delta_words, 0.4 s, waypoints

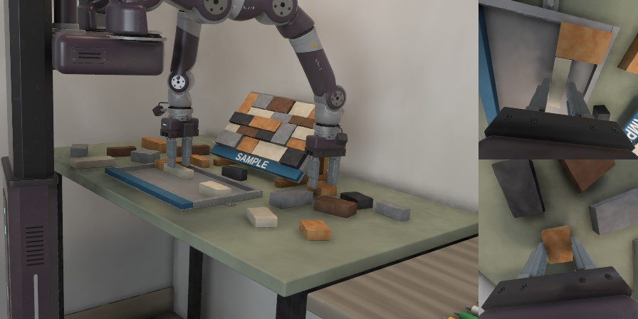R 234 378 1478, 0 100 0, -90 -1 -44, 48. L -149 369 1598, 0 100 0, 78 0 63, 36. Base. Camera 413, 1 22 98, 100 -5 0

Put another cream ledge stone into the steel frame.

R left 75 up 58 near 47 ccw 4 close 13 L right 13 up 35 away 108 ccw 17 open 9 B500500500
